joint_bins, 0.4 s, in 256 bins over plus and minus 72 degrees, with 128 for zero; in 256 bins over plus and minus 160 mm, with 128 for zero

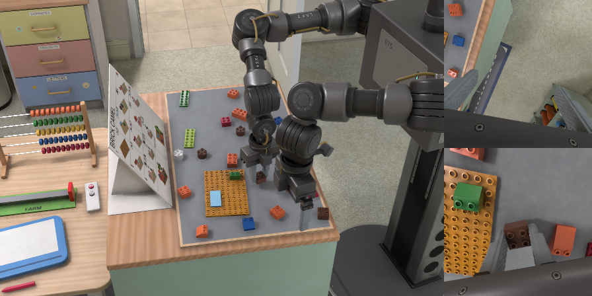R joints 92 10 -113 95 -68 0 78, 497 -85 850, 0 0 -100, -99 -13 0, 31. L joints 126 26 -127 89 -71 33 148, 571 272 1095, 0 0 -100, 0 100 0, 110. Torso joints 735. Base. Camera 1001 1051 2035, -24 -72 -65, -94 34 -2

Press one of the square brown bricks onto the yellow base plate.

125 122 130 97 125 136 139 0 128 128 128 129 128 128 128 255 128 128 128 128
